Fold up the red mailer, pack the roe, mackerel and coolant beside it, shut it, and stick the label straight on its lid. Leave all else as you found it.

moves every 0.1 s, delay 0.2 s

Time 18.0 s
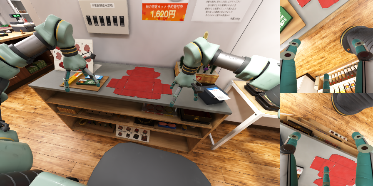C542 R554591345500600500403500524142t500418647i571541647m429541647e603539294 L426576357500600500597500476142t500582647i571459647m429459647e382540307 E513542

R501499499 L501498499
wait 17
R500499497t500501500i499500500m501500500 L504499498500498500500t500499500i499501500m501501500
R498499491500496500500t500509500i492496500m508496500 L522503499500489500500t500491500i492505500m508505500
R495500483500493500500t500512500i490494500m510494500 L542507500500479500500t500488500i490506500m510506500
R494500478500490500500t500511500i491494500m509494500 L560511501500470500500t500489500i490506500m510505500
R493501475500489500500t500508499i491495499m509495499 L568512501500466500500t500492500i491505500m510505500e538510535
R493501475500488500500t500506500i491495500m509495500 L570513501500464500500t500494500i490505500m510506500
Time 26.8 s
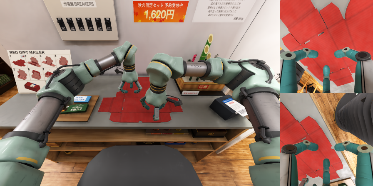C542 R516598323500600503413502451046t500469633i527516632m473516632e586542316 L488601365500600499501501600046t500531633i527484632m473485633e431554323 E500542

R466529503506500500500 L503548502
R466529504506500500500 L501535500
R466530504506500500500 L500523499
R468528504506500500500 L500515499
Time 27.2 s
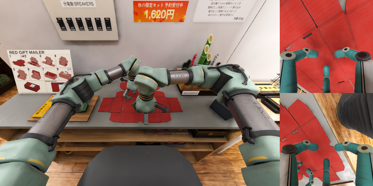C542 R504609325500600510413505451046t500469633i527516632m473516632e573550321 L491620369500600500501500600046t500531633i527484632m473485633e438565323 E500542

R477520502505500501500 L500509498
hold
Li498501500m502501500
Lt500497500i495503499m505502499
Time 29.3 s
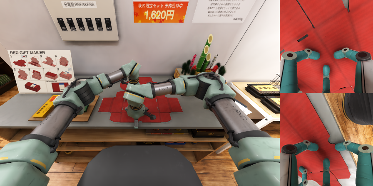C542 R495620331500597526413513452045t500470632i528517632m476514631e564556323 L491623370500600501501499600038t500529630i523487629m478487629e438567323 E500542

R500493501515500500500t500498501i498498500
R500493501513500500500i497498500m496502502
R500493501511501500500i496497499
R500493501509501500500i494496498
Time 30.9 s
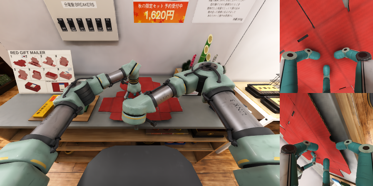C542 R495613331500584554413527458049t500469633i531517633m473515633e559548324 L491623371500600501501499600038t500530630i523487629m477487629e439567324 E500542

R500489511499501500500i484492494
R500489512498501500500
R500489513498501501500i485493495
R500491512496500500500i496499500
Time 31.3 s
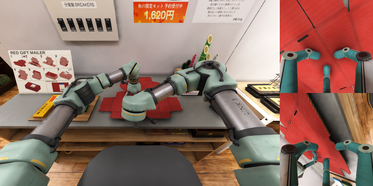C542 R496610332501585552413527458046t500469633i528515631m473515633e560545324 L491623371500600501501499600038t500530630i523488629m477488629e439567324 E500542

R500490508495500500500i507504504
R500493496489500500500i510505505
R503499484484500500500i509504503
R516506479484500500500
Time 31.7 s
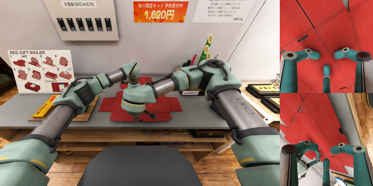C542 R495608336501587549413525457041t500469633i520512630m473515633e562545323 L491623370500600501501499600039t500530630i523487629m477487630e439567323 E500542

R532510482488500500500
R545513487493500500500i501501500
R551513490496500500500 L500510496
R552514491496500500500
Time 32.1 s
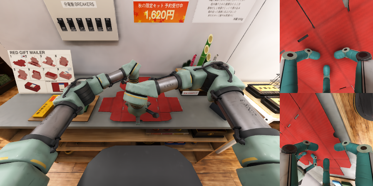C542 R501609330501594535413518454046t500469633i527515632m473515633e571548322 L491623370500600501501499600039t500530630i523487629m477487630e439567323 E500542

R550515492
R537519496497500500500
R521522500497500500500
R508518502
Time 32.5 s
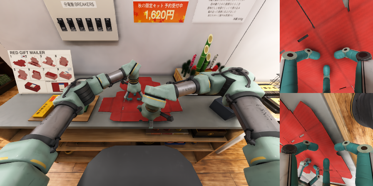C542 R517614327500595532413516453046t500469633i527515632m473515633e587552317 L491623370500600501501499600039t500530630i523487629m477487630e438567323 E500542

hold
R500504501
hold
hold
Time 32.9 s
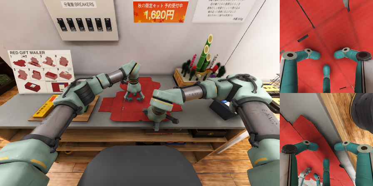C542 R520619328500596529413515453046t500469633i527515632m473515633e589555316 L491623370500600501501499600039t500530630i523487629m477487629e438567323 E500542

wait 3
R499499500
hold
hold
R484499501495500500500
R468500501491500500500e471502511
R454501502488500500500e455502515
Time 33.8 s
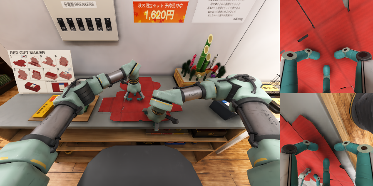C542 R520620328500596529413515453046t500469633i527515632m473515633e588556317 L491623370500600501501499600039t500530630i523487629m477487629e438567323 E500542

R448501501487499500500e451504514
R447501501486499500500
R450500501487499500500
R464503501490500500500
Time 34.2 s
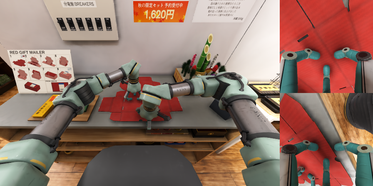C542 R509620328500598519413510452046t500469633i527515632m473515633e578555320 L491622371500600501501499600039t500530630i523487629m477487629e438567323 E500542

R480506502
R493505506
R498503510501500501500
R500500510507500501500m499501501
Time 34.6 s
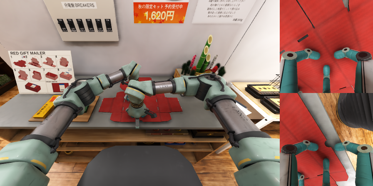C542 R496622329501600507413504450045t500469633i527516632m474515632e565559323 L491624370500600501501499600039t500530630i523487629m477487629e439568323 E500542

R500497506514500500500
R501495502519500500500m498501501
R501493501522500500500m499500500
R501493500521500500500i497498500
